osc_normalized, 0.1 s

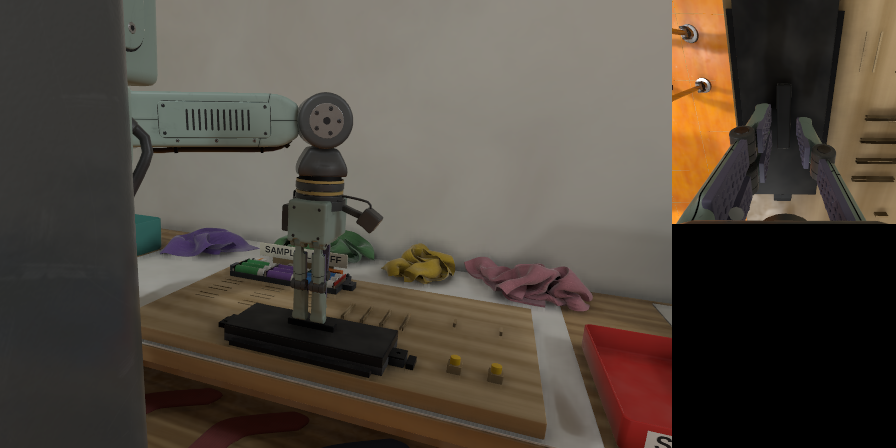R 635 -41 82, 0 0 -100, 100 -8 0, 23. Base. Camera 66 -214 316, 95 25 -20, 26 -96 5

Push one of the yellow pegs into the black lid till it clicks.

[-0.004, -0.143, 0.009, 0.043, 0.006, 0.050, 0.61, 0.000, 0.000, 0.000]
